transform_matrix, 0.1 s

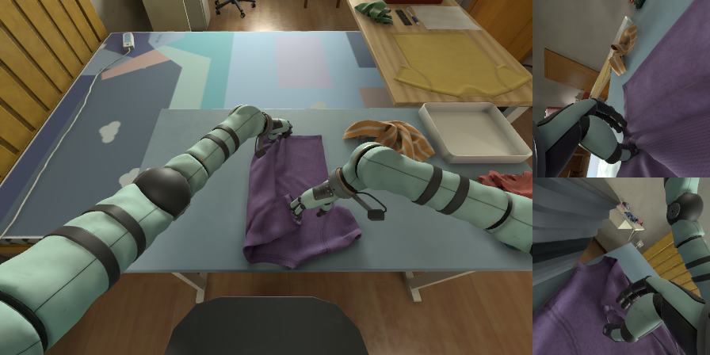R 369 -104 843, 1 0 -100, -6 100 0, 36, tips 13 15 104, 18 64 105, 3 63 105. L 658 -41 801, 33 0 -95, -43 89 -15, 30, tips 13 -19 104, 17 -61 105, 3 -61 105. Base. Head 0 50. Camera 126 -1 1371, 55 0 -83, 0 -100 0
right matrix: -0.998 -0.055 0.008 0.369 -0.055 0.998 0.001 -0.104 -0.008 0.001 -1.000 0.843; gripper: 0.036; thumb: 0.013 0.015 0.104; index: 0.018 0.064 0.105; middle: 0.003 0.063 0.105
left matrix: -0.840 -0.433 0.326 0.658 -0.458 0.889 -0.002 -0.041 -0.289 -0.151 -0.945 0.801; gripper: 0.030; thumb: 0.013 -0.019 0.104; index: 0.017 -0.061 0.105; middle: 0.003 -0.061 0.105
base: 0.000 0.000 0.000
head: 0.001 0.874

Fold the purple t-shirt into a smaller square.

right matrix: -0.999 0.023 0.024 0.391 0.023 1.000 0.001 -0.121 -0.024 0.002 -1.000 0.860
left matrix: -0.840 -0.433 0.326 0.658 -0.458 0.889 -0.001 -0.039 -0.290 -0.151 -0.945 0.800; index: 0.018 -0.061 0.105
head: 0.003 0.871
